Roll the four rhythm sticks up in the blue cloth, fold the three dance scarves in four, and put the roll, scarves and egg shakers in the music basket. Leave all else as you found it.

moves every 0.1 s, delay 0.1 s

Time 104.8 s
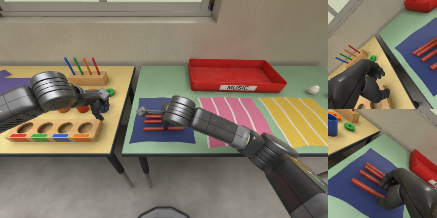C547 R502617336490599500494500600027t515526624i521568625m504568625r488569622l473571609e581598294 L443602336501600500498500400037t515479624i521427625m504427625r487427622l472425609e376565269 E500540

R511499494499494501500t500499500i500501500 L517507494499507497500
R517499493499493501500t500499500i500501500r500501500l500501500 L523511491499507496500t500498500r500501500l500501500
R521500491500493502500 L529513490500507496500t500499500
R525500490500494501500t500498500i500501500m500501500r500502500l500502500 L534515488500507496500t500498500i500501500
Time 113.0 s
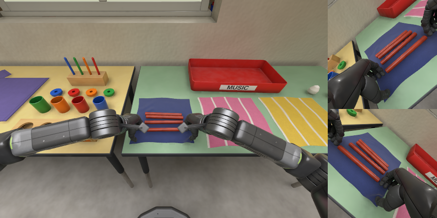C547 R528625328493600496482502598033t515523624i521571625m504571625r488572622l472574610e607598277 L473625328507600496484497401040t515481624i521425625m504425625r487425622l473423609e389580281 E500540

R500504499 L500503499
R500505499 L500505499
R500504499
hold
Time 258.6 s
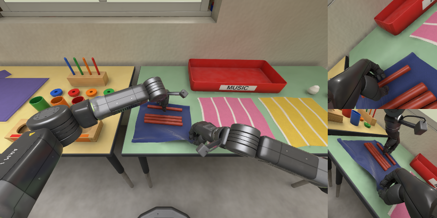C547 R532626318487599503463492592000t515545622i521556625m504555624r487552622l473554609e620593265 L503626367504600499486500401022t515471624i521436625m504432625r487436622l472434609e428579304 E500540

Lt500497500i500502500m500504500r500502500l500501500
Lt500497500i500503500m500500499r500504500l500503500
Lt500493498i500505499m500501499l500503500
Lt501487496i500508498m500503499r500499500l500499500
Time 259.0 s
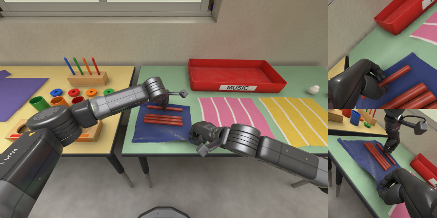C547 R532626318487599503463492592000t515545622i521556625m504555624r487552622l473554609e620593265 L503626367504600499486500401017t515469624i521437625m504435625r487438622l472436609e428579304 E500540

Lr500503500l500503500
Lt501490497i500507498r500503499l500502500
Li499508498r500505498
Lr500505498l500502500
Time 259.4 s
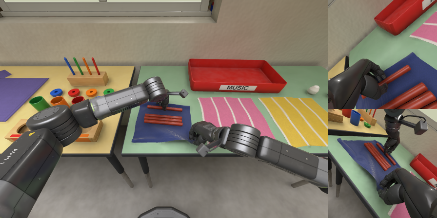C547 R532626318487599503463492592000t515545622i521556625m504555624r487552622l473554609e620593265 L503625367504600499486500401012t515465623i521439625m504438624r487439622l472439609e428579304 E500540

Lm500501500r500503499
Lt501490497i500508497
Lm500501500
hold
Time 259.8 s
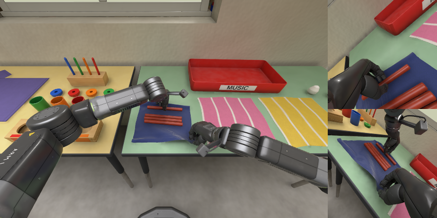C547 R532626318487599503463492592000t515545622i521556625m504555624r487552622l473554609e620593265 L503625367504600499486500401012t516466623i521439625m504438624r487441621l472441609e428579304 E500540

hold
L500495499
L500489498
L499485497501500501500t500490497
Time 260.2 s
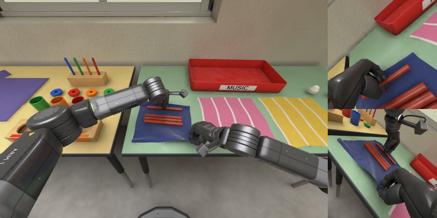C547 R532626318487599503463492592000t515545622i521556625m504555624r487552622l473554609e620593265 L503624367504600499486500401007t516463622i521442624m504439624r487442621l472441609e428578304 E500540

L499485494t500498500i500501500e496490502
L498487489500499500500t500498500i500501500m500501500l500499500e494491501
L498491485500498500500t499508503i500496502m500500501r500499501
L498495488t499506503i500497502m500503501
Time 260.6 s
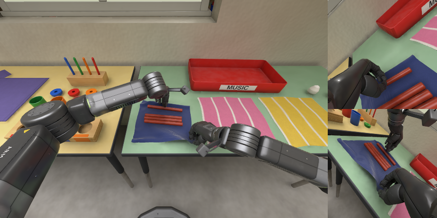C547 R532625318487599503463492592000t515545622i521556625m504555624r487552622l473554609e620593265 L502619365503600500487500401000t516458621i521445623m504439624r487443621l472440609e426575305 E500540

Lt499507503i500496502m500499501
Lt500496499i500502499m500501499
Lt500500501i500501500m500502500
L499500493t501495499i500503499m500502500
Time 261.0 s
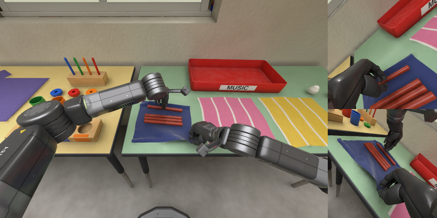C547 R532626318487599503463492592000t515545622i521556625m504555624r487552622l473554609e620593265 L502618362503600500488501401008t515464624i521442625m504440625r487442622l472440609e425575304 E500540

L498500485500499500500t501493498i500504499m500503500
L498502480t500502500i500499500m500501500
L498504479i500498501
L498505481
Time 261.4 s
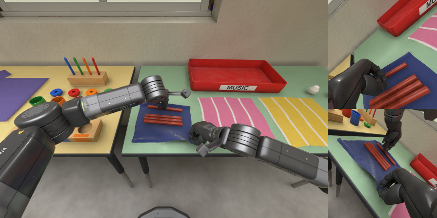C547 R532626318487599503463492592000t515545622i521556625m504555624r487552622l473554609e620593265 L502618357503600500489501401000t516458623i521445624m504443625r487442622l472440609e423576304 E500540

L498505486
L499504492
hold
hold
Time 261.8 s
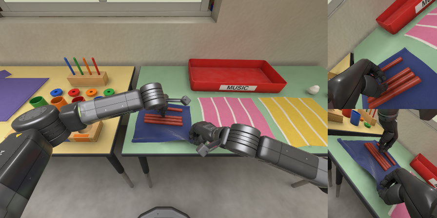C547 R532626318487599503463492592000t515545622i521556625m504555624r487552622l473554609e620593265 L501620352503600500489501401006t515464624i521443625m504443625r487442622l472440609e421578302 E500540

hold
L500498502t500502500i500498500m500498500r500498500l500498500
L500497504500501500500t500503500i500497500m500497500r500497500l500497500
L500497507t500505500i500495500m500495500r500496500l500496500
L501497509500501500500t500503500i500497500m500497500r500498500l500498500
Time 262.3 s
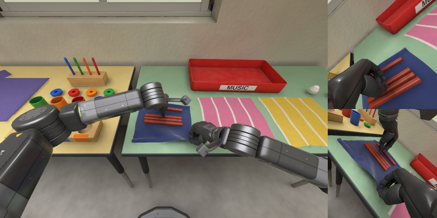C547 R532626318487599503463492592000t515545622i521556625m504555624r487552622l473554609e620593265 L501619352503600500489500401009t515465624i521441625m504441625r487440622l472438609e421577303 E500540

L501498512500501500500t500506500i500494500m500494500r500495500l500495500
L501499515500502500500t500503500i500497500m500497500r500497500l500497500
L502501518t500507500i500493500m500493500r500493500l501493500e506495503
L502503521t500503500i500498500m500498500r500497500l501497500
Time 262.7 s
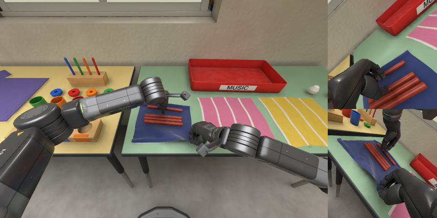C547 R532626318487599503463492592000t515545622i521556625m504555624r487552622l473554609e620593265 L501618357503600500487500401020t515471624i521436625m504435625r487435622l472433609e423576303 E500540

L502506521t500507500i500494500m500494500r500494500l500494500
L502509518l500496500
L501511511
L500512504
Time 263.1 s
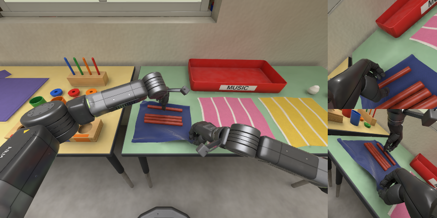C547 R532626318487599503463492592000t515545622i521556625m504555624r487552622l473554609e620593265 L502621366503600499486500401033t515477624i521429625m504429625r487429622l472427609e427576305 E500540

L500511500
L499510499
L499509499
L499507499
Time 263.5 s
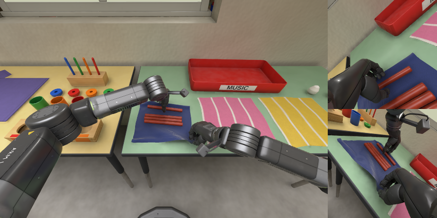C547 R532626318487599503463492592000t515545622i521556625m504555624r487552622l473554609e620593265 L502625367503600500486500401034t515478624i521429625m504429625r487428622l473426609e428579304 E500540

L500504499
hold
hold
hold
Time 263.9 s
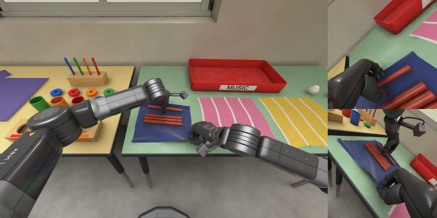C547 R532626318487599503463492592000t515545622i521556625m504555624r487552622l473554609e620593265 L502626367503600500486500401034t515478624i521429625m504429625r487428622l473426609e428579304 E500540

Lt501499500r500504500l500504500
Lt501494500i500503500m500501500r500505500l500506500
Lt500498500i500502500m500502500r500502500l500501500
Lt500497500i500502500m500501500r500503500l500503500
Lt501490498i500506499m500504500r500503500l500503500
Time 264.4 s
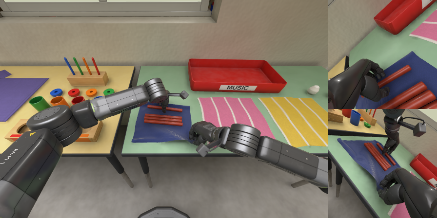C547 R532626318487599503463492592000t515545622i521556625m504555624r487552622l473554609e620593265 L503626367503600500486500401029t515475624i521431625m504430625r487432622l472430609e428579304 E500540

Lt500499500i500501500m499500500r500501500l500501500
Lt500495499i500504499m500502500r500503500l500503500
Lt499503501i500500501m500502500r500500499l500499500
Lt500499500i500501500m500501500r500503500l500503500
Lt501492498i500504499m500502499
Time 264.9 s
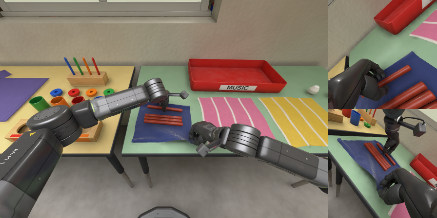C547 R532626318487599503463492592000t515545622i521556625m504555624r487552622l473554609e620593265 L503626367503600500486500401022t515470623i521435625m504432625r487435622l472433609e428579304 E500540

Lt500500501i500501500m500500501r500501500l500501500
Lt500495499i500504499m500502500r500503500l500503500
Lt501489497i500507498m500504499
Lt501483494i500511497m500506498r500503500l500504500
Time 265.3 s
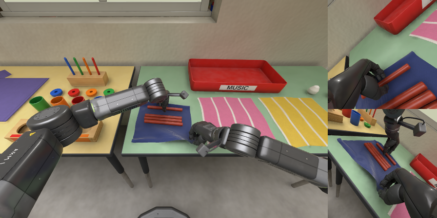C547 R532626318487599503463492592000t515545622i521556625m504555624r487552622l473554609e620593265 L502626367503600500486500401018t516468624i521437625m504434625r487438622l472436609e428579304 E500540

Lr501504499
hold
Lt501486495m500503499
hold
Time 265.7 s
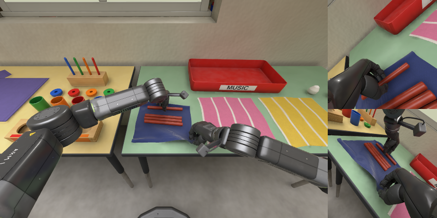C547 R532626318487599503463492592000t515545622i521556625m504555624r487552622l473554609e620593265 L502626367503600500486500401013t516465623i521437625m504437624r488438622l472439609e428579304 E500540

Lt501485495
hold
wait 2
L499495499
L499489499500500499500
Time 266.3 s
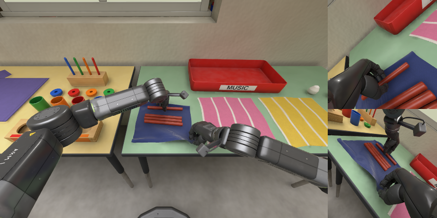C547 R532626318487599503463492592000t515545622i521556625m504555624r487552622l473554609e620593265 L503626367503600500486500401013t516465623i521437625m504437624r488439622l472439609e428579304 E500540

L499484498
L499485496
L499487490500499500500
L498491483499498500500e493494500
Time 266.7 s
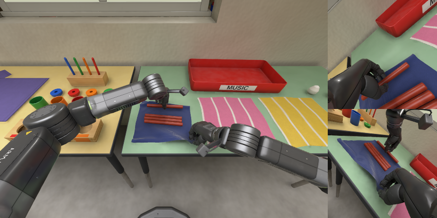C547 R532626318487599503463492592000t515545622i521556625m504555624r487552622l473554609e620593265 L502621366504600500486500401013t517465623i521437625m504437624r488439622l472439609e427577304 E500540

L497493478500498500500
L496496475500498500500
L497498475500498500500
L498500477
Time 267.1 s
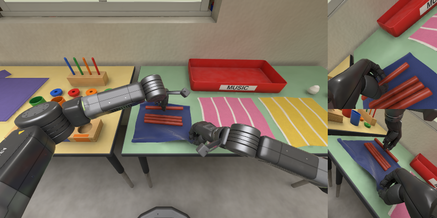C547 R532625318487599503463492592000t515545622i521556625m504555624r487552622l473554609e620593265 L501618358504600500489500401013t517465623i521437625m504437624r488439622l472439609e423576304 E500540

L499503478
L498506479
L498507483
L499505488
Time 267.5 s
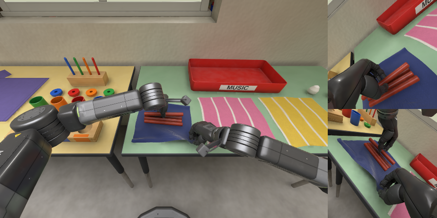C547 R532625318487599503463492592000t515545622i521556625m504555624r487552622l473554609e620593265 L501619349504600500490500400013t517465623i521437625m504437624r488439622l472439609e420578302 E500540

L500503493
hold
hold
hold
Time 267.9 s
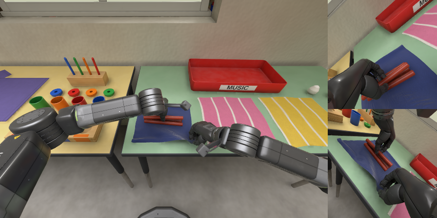C547 R532625318487599503463492592000t515545622i521556625m504555624r487552622l473554609e620593265 L501620346504600500490500400013t517465623i521437625m504437624r488439622l472439609e419579302 E500540

L499502500499503500500
L499504500500505500500e496497499
L499505500500506500500
L499504500500505501500
L499504500
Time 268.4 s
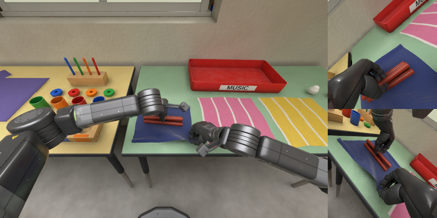C547 R532626319487599503463492592000t515545622i521556625m504555624r487552622l473554609e620593265 L500621347504600499485500401013t517465623i521437625m504437624r488439622l472439609e418578301 E500540

L500504499500501500500
L500503499
hold
hold
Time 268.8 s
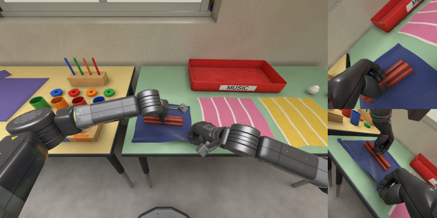C547 R532626319487599503463492592000t515545622i521556625m504555624r487552622l473554609e620593265 L500623347503600499482499402013t517465623i521437625m504437624r488439622l472439609e418579301 E500540

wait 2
L500501499
L500502499t500489497i499508498l500501500
L500502499501500500500t500496499i500503499m500501500r500501500
Lt500501500i500499500m500499500r500499500l500499500
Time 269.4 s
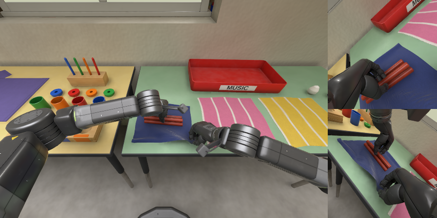C547 R532626319487599503463492592000t515545622i521556625m504555624r487552622l473554609e620593265 L500623347503600499482500402013t516465623i521436625m504437624r488439622l472439609e418579301 E500540

L499501499t500501500m500498500r500498500l500498500
Lt500502500i500498500m500497500r500497500l500497500
Lt500502500i500498500m500497500r500497500l500496500
Li500498500
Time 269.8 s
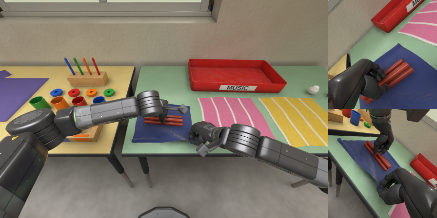C547 R532626319487599503463492592000t515545622i521556625m504555624r487552622l473554609e620593265 L500623347503600500482500402017t517467623i521435625m504436624r488437622l472437609e418579301 E500540

Lm500497501
hold
hold
hold
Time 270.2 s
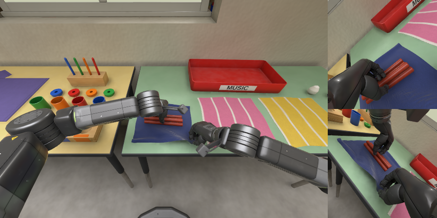C547 R532626319487599503463492592000t515545622i521556625m504555624r487552622l473554609e620593265 L500623347503600500482500402021t516469623i521433625m504433624r488435622l472434609e418579301 E500540

hold
L500496499
L500492499m500498500
L500488499t500502500m500499500r500497500l500498500
